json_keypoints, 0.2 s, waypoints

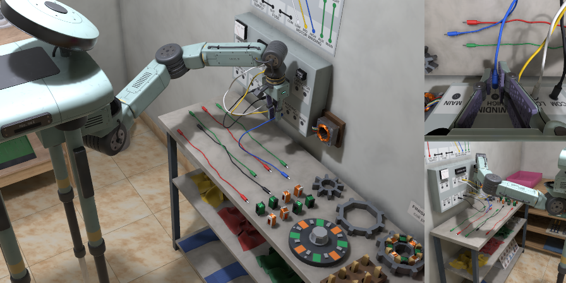R 805 -132 169, 12 0 -99, 0 100 0, 10. Base. Camera -186 -1264 1223, 42 66 -62, 85 -53 1
{"arm": {"points": [790.3, -131.9, 287.8, 805.0, -147.3, 168.7, 804.9, -117.2, 168.6]}, "base": [0.0, 0.0, 0.000]}

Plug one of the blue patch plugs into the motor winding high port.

{"arm": {"points": [801.3, -131.7, 286.7, 816.2, -142.1, 167.7, 816.0, -121.7, 167.6]}}
